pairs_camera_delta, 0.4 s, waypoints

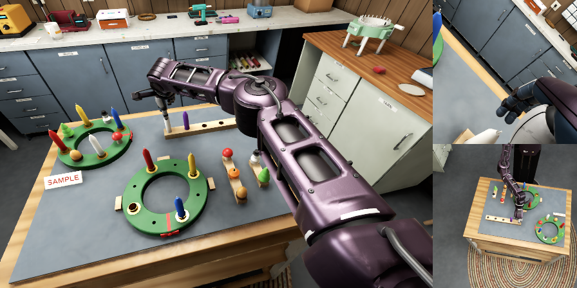R -172 -106 678, 0 69 72, -36 -67 65, 34, tips 13 16 105, 20 62 105, 5 63 105, -8 34 56, -18 33 50. Base. Head -20 46. Camera 1400, 0 -69 -72

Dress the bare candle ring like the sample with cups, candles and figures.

position x=+0 y=+24 z=+24 rotation rx=+0.1 ry=+0.0 rz=+0.0 grip=-5 thumb thumb_x=-1 thumb_y=+3 thumb_z=+0 index index_x=+0 index_y=-3 index_z=+0 middle middle_x=+0 middle_y=-3 middle_z=+0 ring ring_x=+0 ring_y=+0 ring_z=+0 little little_x=+0 little_y=+0 little_z=+0 | base forward=+0 left=+0 turn_left=+0.0
